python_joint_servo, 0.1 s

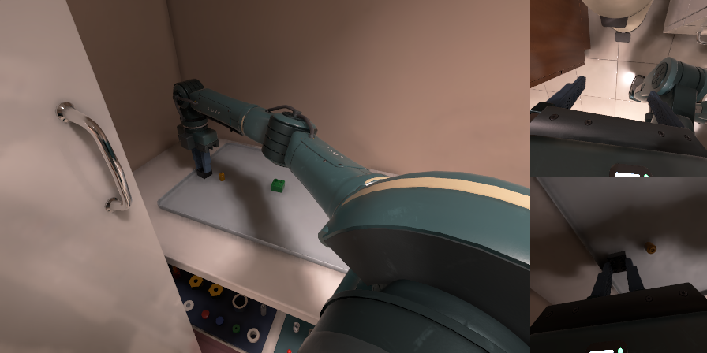R joints 81 36 -68 41 -108 95 89, 607 -407 816, -1 0 -100, -100 -5 1, 24. L joints -46 14 -2 125 1 -80 -161, 133 283 528, 0 13 -99, 13 -98 -13, 110. Torso joints 264. Base. Head -50 36. Camera 86 -67 1208, 52 -62 -58, -77 -64 0
right.servo_j([1.407, 0.635, -1.180, 0.709, -1.883, 1.664, 1.560])
right.gripper.move(0.024)
left.servo_j([-0.799, 0.246, -0.040, 2.183, 0.014, -1.395, -2.809])
left.gripper.move(0.110)
torso.move(0.264)
base.move(0.000, 0.000, 0.000)
head.move(-0.872, 0.623)

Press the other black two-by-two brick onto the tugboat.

right.servo_j([1.446, 0.652, -1.177, 0.738, -1.879, 1.713, 1.566])
right.gripper.move(0.013)
head.move(-0.870, 0.624)
